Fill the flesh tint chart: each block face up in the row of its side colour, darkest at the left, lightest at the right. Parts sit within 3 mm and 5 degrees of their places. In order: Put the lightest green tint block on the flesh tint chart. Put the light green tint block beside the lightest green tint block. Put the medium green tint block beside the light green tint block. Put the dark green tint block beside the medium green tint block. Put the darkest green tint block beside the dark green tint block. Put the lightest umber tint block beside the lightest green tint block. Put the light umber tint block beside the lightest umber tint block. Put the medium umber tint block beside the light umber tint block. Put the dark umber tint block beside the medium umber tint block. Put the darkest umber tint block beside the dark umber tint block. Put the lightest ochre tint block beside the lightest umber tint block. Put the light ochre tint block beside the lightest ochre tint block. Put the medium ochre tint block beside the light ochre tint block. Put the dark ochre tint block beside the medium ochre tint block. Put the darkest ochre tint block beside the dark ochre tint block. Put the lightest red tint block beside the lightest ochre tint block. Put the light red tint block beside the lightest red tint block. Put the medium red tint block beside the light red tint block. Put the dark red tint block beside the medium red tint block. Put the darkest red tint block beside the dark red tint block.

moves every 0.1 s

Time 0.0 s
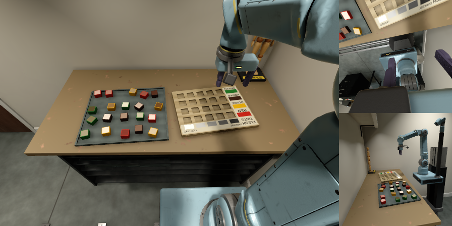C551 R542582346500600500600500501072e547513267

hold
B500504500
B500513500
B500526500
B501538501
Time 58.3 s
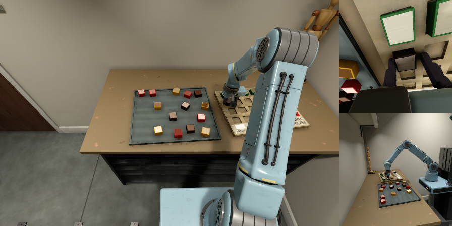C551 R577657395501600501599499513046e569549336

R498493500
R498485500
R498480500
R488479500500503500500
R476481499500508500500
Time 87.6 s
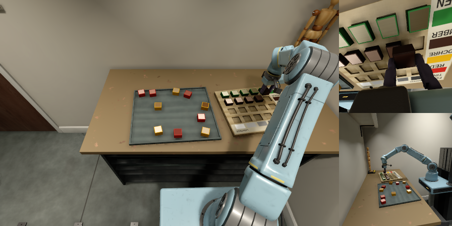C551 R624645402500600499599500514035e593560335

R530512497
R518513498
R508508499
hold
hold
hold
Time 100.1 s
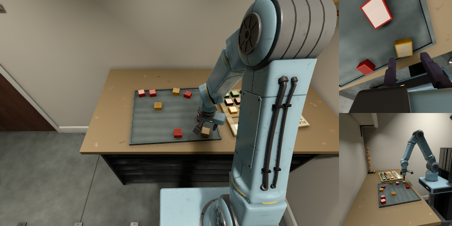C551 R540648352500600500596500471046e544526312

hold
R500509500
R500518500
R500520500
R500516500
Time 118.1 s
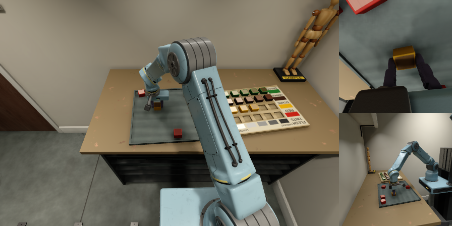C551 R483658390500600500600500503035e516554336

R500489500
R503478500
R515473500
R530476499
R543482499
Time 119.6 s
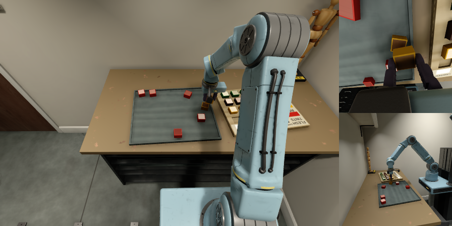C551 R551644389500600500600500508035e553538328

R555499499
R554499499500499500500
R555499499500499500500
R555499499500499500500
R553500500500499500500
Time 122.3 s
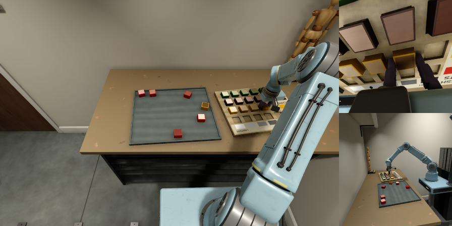C551 R621656387500600500599500513035e595554329

R500502500500500500500
R500500500
hold
hold
hold
R499496500
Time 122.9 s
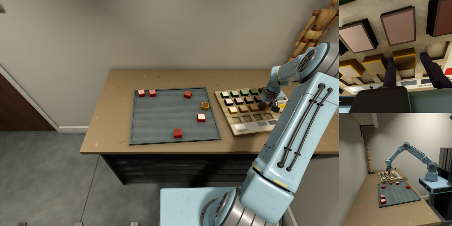C551 R621657387500600500599501514046e595555329

R498491500
R498484500
R497479500
R485478501500502500500
R470481502500504500500
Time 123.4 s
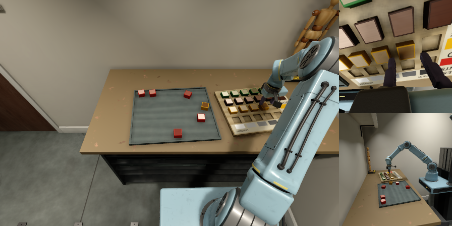C551 R618648387500600500599500512046e591549326

R457488503500506500500
R452494503500507500500
R450497503500507500500
R449499503500508500500
R449500503500508500500
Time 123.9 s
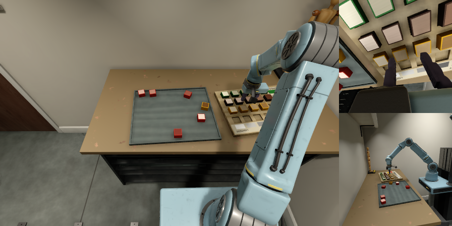C551 R595644388500600500600500501046e576542327

R448500503500508500500
R448500503500508501500
R450501503500508501500
R449502503500508500500
R450502503500508500500
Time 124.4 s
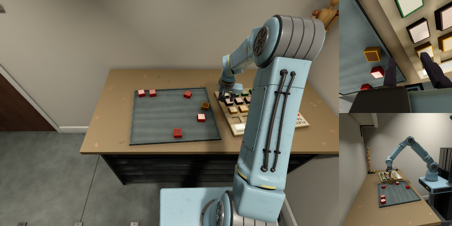C551 R564645390500600500599500484046e560540329

R456503502500508500500
R464505502500507500500
R473507501500505500500
R483508501500503500500
R492505500
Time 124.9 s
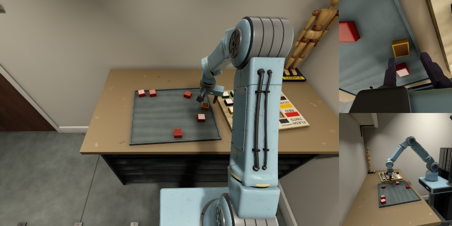C551 R546648391500600500596500473046e549541332

hold
R500500500
hold
R500502500
R499509500
R498516500
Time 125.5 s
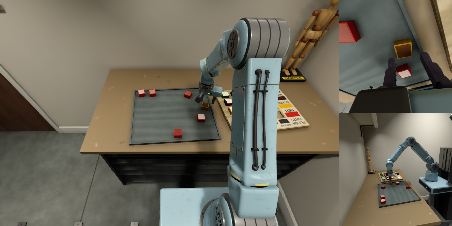C551 R545650392500600500596500473046e548542333

R498518501
R499516500
R500512500
R500507500
hold
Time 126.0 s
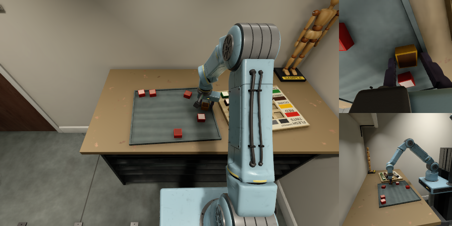C551 R545657392500600500596500473046e548546336

R500501500
R500500500500500500460
R500500500500500500460
R500500500500500500460
R500500500500500500464
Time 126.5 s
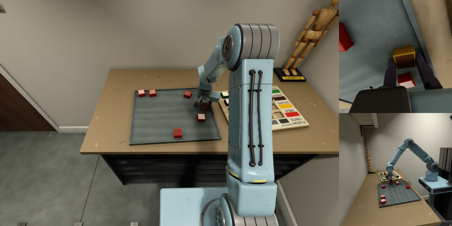C551 R545658392500600500596500473035e548546336

hold
hold
R500489500
R503478500
R515473500500499500500
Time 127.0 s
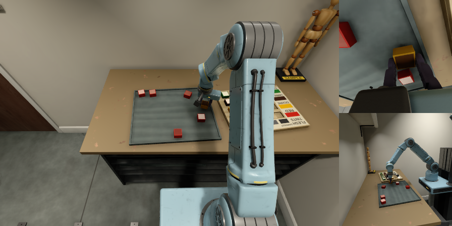C551 R545653392500600501596500473035e548543334

R530475500499497500500
R543483499499495500500
R551490498500494500500
R553495499500493500500
R553497499500493500500
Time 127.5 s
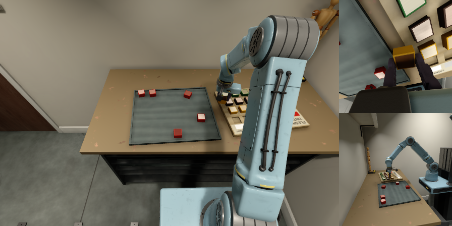C551 R568645391500600500598500482035e561540329

R554499499500493500500
R553500498500494500500
R555499499500493499500
R554499499500493500500e533509496
R553499499500493500500e533511496
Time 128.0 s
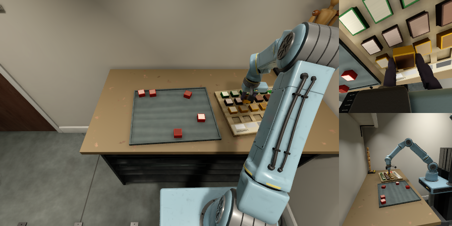C551 R595644390500600500600500494035e578544328

R554499498500493500500
R552500499500494500500
R553502499500494499500
R548506499500493499500
R540509499500493500500
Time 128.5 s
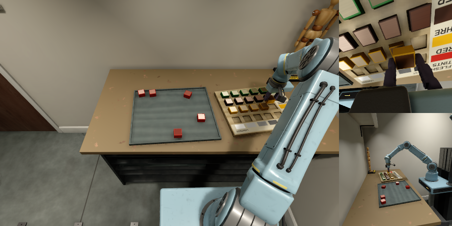C551 R626645389500600499600500508035e594552327

R528512499500495500500
R516512500500497500500
R507507500
R502503500
hold
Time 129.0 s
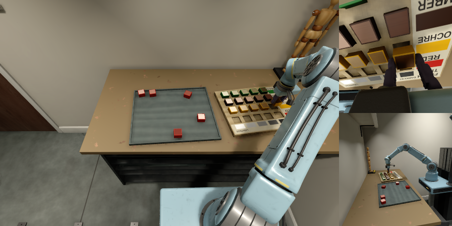C551 R635649389500600499599500514035e600557328

hold
R500504500
R500509499
R500511499
R500510500
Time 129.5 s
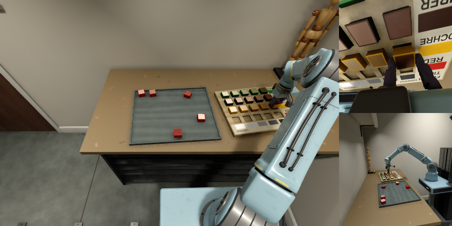C551 R635652388500600499599500514035e601559328

R500508500
R499507500
R500506500
R500506500500500500511
hold
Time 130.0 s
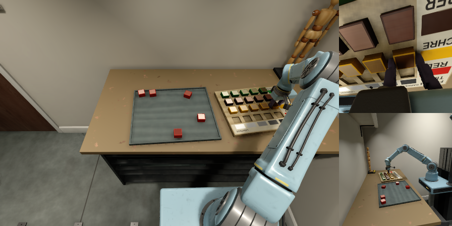C551 R635656388500600499599500514035e601560329

R500502500
hold
hold
hold
R499496500
R498491500
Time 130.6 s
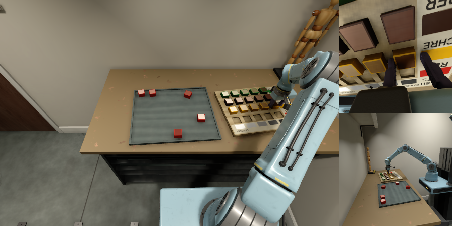C551 R634656388500600499599500514046e601560329

R498484500
R496478500
R484478497
R469481494500501500500
R457487493500502500500
